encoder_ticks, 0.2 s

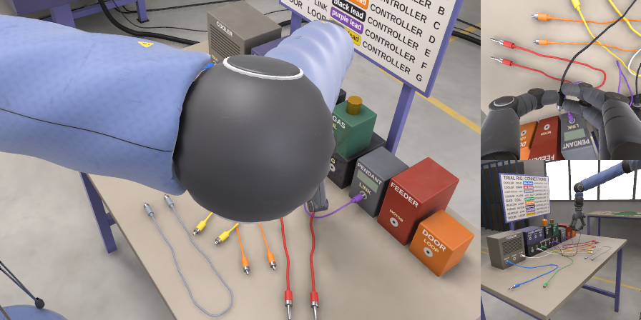R joints 92 71 -114 100 -66 -8 65, 669 -605 131, 7 -5 -100, 60 80 0, 4, tips 0 -14 159, 15 10 160, -15 14 161. Torso joints 851. Base. Camera 93 -925 874, 53 47 -70, 66 -75 0
3097,2858,756,3190,1292,1960,2790,4,0,-14,159,15,10,160,-15,14,161,851,0,0,2048

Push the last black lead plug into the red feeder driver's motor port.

3097,2860,740,3109,1325,1993,2605,0,0,-1,151,15,0,154,-15,3,155,854,0,0,2048
